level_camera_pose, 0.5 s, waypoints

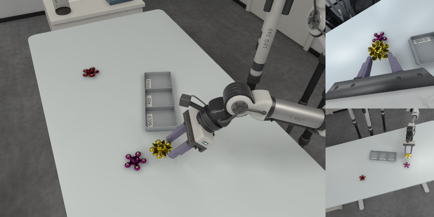R 28 604 451, -67 74 -6, -8 0 100, 45. Camera 680, 0 71 70, 100 0 0
R507651363433574494492500600045

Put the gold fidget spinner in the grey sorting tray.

R506654393434575496493500600035
